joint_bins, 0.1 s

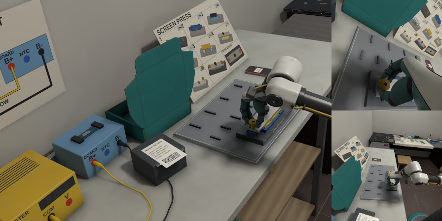R joints 6 12 100 -7 -74 33, 468 -345 73, 0 1 -100, 86 -52 -1, 20, tips 16 30 124, 24 66 125, 6 65 125, -10 41 57, -21 41 51. Torso joints 444. Base. Camera 167 634 771, 45 -72 -53, -88 -46 -12

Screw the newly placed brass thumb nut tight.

137 120 115 106 114 163 15 128 128 128 128 128 128 128 128 128 128 128 128 128 128 128 128 128 128 128
